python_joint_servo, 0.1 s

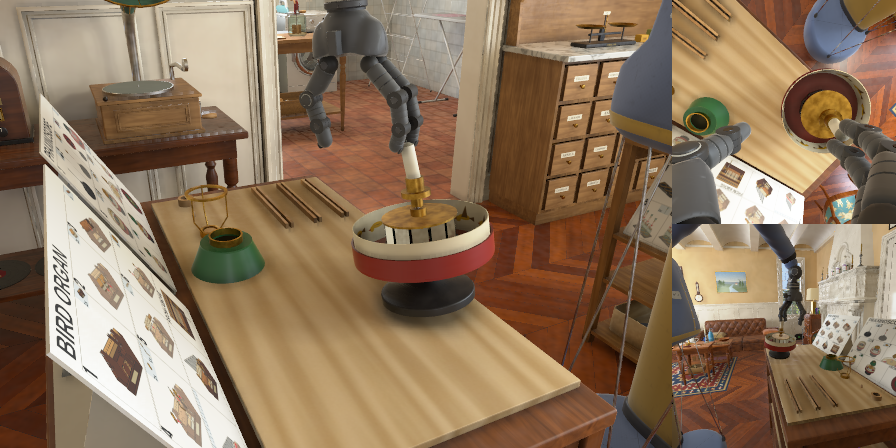R joints 117 21 -117 97 -66 28 34, 771 -32 260, -7 8 -99, -67 74 10, 108, tips 0 -55 177, 15 81 174, -15 70 176. Torso joints 739. Camera 1069 730 493, -30 -86 -42, -94 33 0
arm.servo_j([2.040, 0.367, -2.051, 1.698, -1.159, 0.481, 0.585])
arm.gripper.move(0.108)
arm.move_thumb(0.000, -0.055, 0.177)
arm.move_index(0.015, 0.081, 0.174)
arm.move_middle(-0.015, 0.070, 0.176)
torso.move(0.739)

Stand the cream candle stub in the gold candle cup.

arm.servo_j([2.033, 0.368, -2.131, 1.655, -1.150, 0.424, 0.455])
arm.gripper.move(0.079)
arm.move_index(0.015, 0.043, 0.177)
arm.move_middle(-0.015, 0.045, 0.178)
torso.move(0.737)
